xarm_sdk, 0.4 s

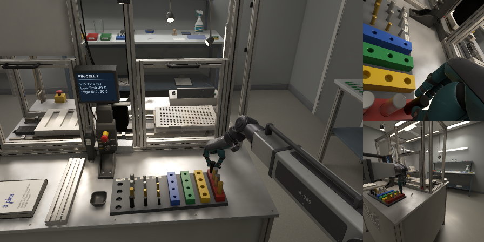R 505 -470 981, 0 0 -100, 99 -11 0, 15, tips 15 32 122, 24 62 122, 6 62 123, -8 29 64, -17 31 56. Base. Camera 345 495 1718, 26 -83 -49, -95 -31 2
arm.set_servo_cartesian([504.5, -470.0, 980.8, 180.0, 0.2, 83.7])
arm.set_gripper_position(133)
arm.move_thumb(15.2, 32.5, 121.8)
arm.move_index(23.6, 61.6, 122.5)
arm.move_middle(6.0, 62.5, 122.9)
arm.move_ring(-7.7, 29.0, 64.0)
arm.move_little(-17.2, 30.9, 56.3)
base.move(0.0, 0.0, 0.0)

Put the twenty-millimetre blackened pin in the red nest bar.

arm.set_servo_cartesian([504.4, -469.8, 989.5, 180.0, 0.2, 83.9])
arm.set_gripper_position(180)
arm.move_thumb(15.0, 28.5, 121.9)
arm.move_index(23.5, 64.9, 123.0)
arm.move_middle(6.0, 65.8, 123.0)
arm.move_ring(-8.0, 29.0, 64.2)
arm.move_little(-16.4, 30.9, 57.7)
base.move(0.1, 0.0, 0.0)
